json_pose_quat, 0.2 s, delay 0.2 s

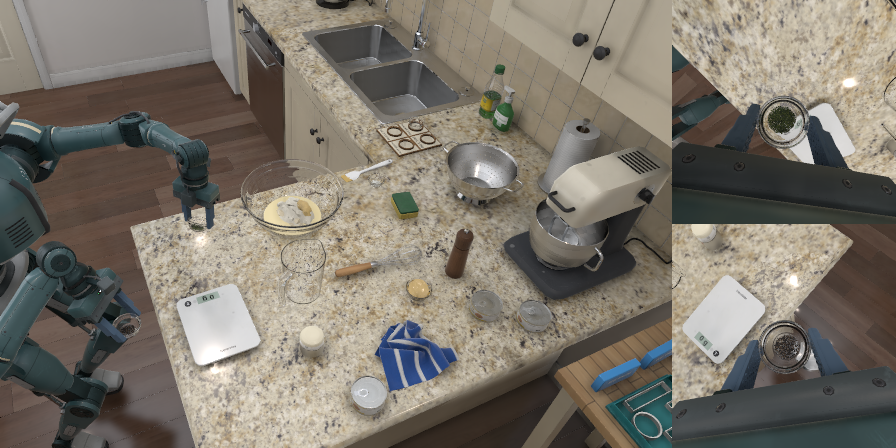R 448 -326 226, 49 -12 -86, -24 -97 1, 57. L 543 37 186, -4 -8 -100, 92 -40 0, 57. Base. Camera 825 -1026 1240, 6 71 -70, 100 -3 5
{"right": {"position": [0.448, -0.326, 0.226], "rotation": [0.034, 0.958, -0.114, 0.260], "gripper": 0.057}, "left": {"position": [0.543, 0.037, 0.186], "rotation": [0.025, 0.836, 0.546, -0.039], "gripper": 0.057}, "base": [0.000, 0.000, 0.000]}

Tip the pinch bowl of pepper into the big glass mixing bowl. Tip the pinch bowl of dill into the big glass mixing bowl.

{"right": {"gripper": 0.048}, "left": {"position": [0.543, 0.038, 0.186], "gripper": 0.048}, "base": [-0.022, 0.064, -0.070]}
